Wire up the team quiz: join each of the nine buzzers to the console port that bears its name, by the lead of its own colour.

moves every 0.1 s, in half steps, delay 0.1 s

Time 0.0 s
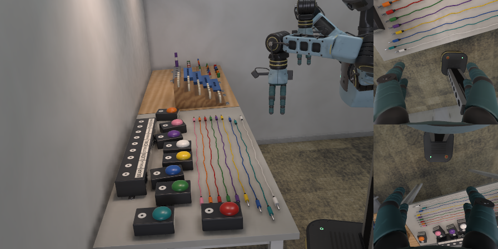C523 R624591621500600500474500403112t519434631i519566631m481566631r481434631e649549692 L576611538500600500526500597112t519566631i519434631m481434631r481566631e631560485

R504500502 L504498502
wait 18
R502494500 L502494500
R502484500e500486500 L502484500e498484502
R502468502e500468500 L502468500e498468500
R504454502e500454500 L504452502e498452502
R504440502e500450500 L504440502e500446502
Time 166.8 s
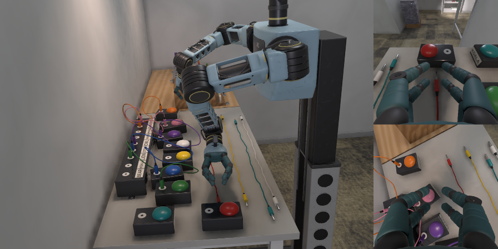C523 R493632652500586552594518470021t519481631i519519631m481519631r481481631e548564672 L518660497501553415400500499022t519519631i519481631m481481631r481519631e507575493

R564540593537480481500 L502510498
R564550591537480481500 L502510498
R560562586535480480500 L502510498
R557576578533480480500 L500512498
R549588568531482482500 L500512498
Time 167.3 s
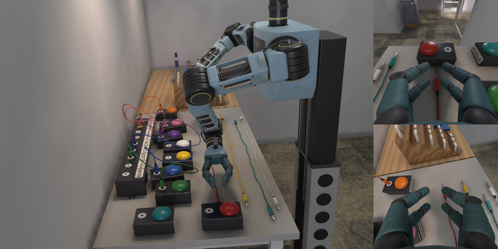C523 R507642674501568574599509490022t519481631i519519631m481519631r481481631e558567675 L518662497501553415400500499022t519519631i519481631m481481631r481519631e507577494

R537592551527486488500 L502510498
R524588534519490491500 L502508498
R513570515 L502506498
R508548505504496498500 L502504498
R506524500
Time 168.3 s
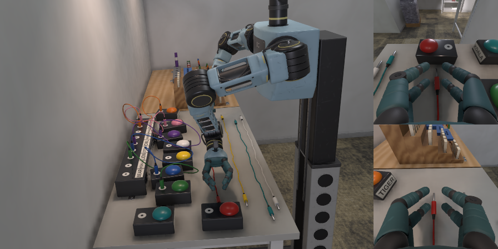C523 R514665686499553585600500501022t519481631i519519631m481519631r481481631e550576671 L518665497501553415400500499022t519519631i519481631m481481631r481519631e508578494

R492550497500498500500 L494552500500492500500
R492552497 L494554500
R496536498 L498538498
R502520498 L502522498e508522497
R504510498 L504512498e507520490
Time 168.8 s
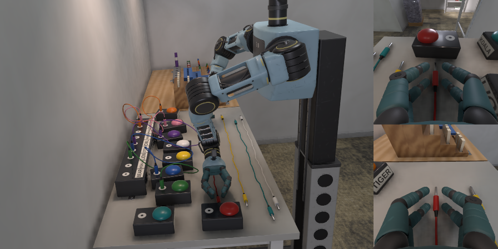C523 R513674686499552585600500502022t519481631i519519631m481519631r481481631e545581668 L517673497504552415400500495022t519519631i519481631m481481631r481519631e510585496

R504504498 L504506498
hold
hold
Rt500505500i500495500m500495500r500504500 L500500498t500495500i500504500m500505500r500495500
hold
Rt500505500i500495500m500495500r500504500 Lt500495500i500504500m500505500r500495500
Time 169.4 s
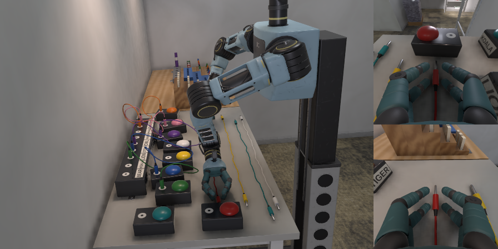C523 R513675686498553585600500502020t519482631i519518631m481519631r481482631e544581667 L517675498504553415400500495020t519518631i519482631m481481631r481518631e511587495

Rt500505500i500495500m500495500r500504500 Lt500495500i500504500m500505500r500495500
Rt500505500i500495500m500495500r500504500 Lt500495500i500504500m500505500r500495500
Rt500505500i500495500m500495500r500504500 Lt500495500i500504500m500501500r500499500
Rt500505500i500495500m500500499r500499500 Lt500495500i500504500m500500499
Rt500505500i500495500m500500499r500499500 Lt500495500i500504500m500500499
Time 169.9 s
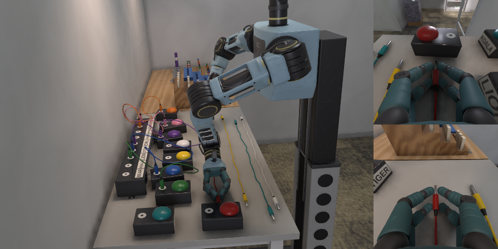C523 R513675686498553585600500502004t519490631i519510631m481513632r481486631e544581667 L517675497504553415400500495005t519509631i519488631m481486632r481514632e511587495

Rt500504500i500495500 L502500498t500496500i500504500
Rt500502498i500497498m500493498r500506498 Li500504500
Rt500502498i500496497r500507498 Li500505500
Lt500498499i500503499m500503499r500496499
Lt500496498i500504497m500505498r500493497
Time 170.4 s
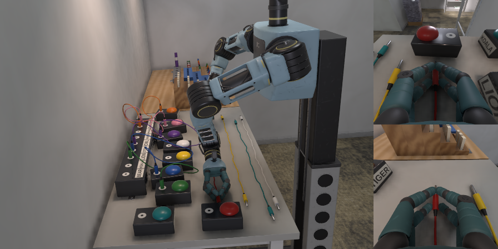C523 R513675686498553585600500502000t519494631i519507631m481512631r481486631e544581667 L517675497504553415400500495000t519505632i519492631m481486631r481514632e511587495

Ri500497499 Lt500495498i500505497m500506498r500493498
Li500505498r500494498
hold
R502494498 L502496498
R500472496 L502474500
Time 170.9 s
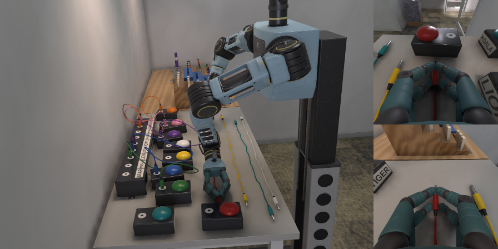C523 R513675686498553585600500502000t519494630i519507630m481512631r481486631e544581667 L517675497504553415400500495000t519504631i519492631m481486631r481512631e511587495

R501444492 L500446500
R499412486 L498414498
R497390480500500500500 L497392492t500497499i500505498
R492380471 L493380485
R489378463498502502500 L490378477502498500500i500504498e487404451
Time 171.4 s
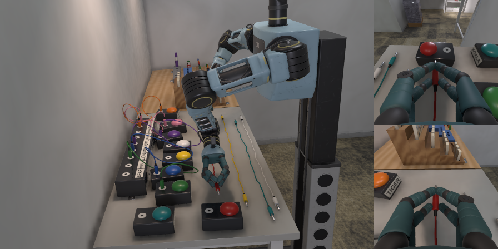C523 R512658683498554584600500502000t519494630i519507630m481513631r481487631e551575672 L516658497504553416400500495000t519504631i519492631m481486631r481512631e507578490

R483380455496504504500e525466512 L486382469506496502500t500498498
R478384446492506505500e518472507 L483386461508494505500
R472392436487508507500e498476502 L479392450512494507500
R469400428485510509500 L476400442514492507500
R464408417483512511500 L475408434517492509500
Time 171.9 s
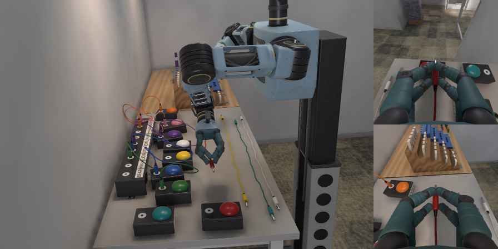C523 R507633671499560580600504498000t519494630i519507630m481513631r481487631e558567675 L512633489504560420400497493000t519505630i519492631m481486631r481512631e507556475

R458416409481512511500e441478484 L475418430519490509500
R455426405479512513500 L475428428521490512500
R453436400477514512500 L477438428521490512500
R449446396477514512500 L479446428521490512500
R447452392475514514500e415440450 L483454433523490512500
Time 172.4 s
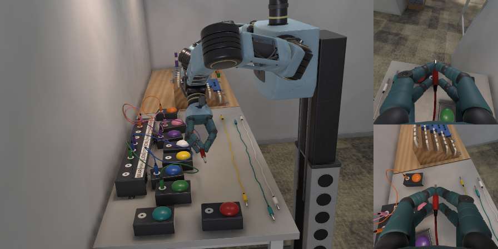C523 R497616651500572570598512487000t519494630i519507630m481513631r481487631e546562671 L506616474505573432402491484000t519505630i519492631m481486631r481512631e522541450

R448458390475514514500e422432446 L484460437523490512500
R447460392473516514500e432426441 L488466441525490514500
R445466392473516514500e436442437 L492468447525490514500
R443472392473516516500 L497474454525490514500i500503498
R443476392471516516500 L501478460525490514500t500498499
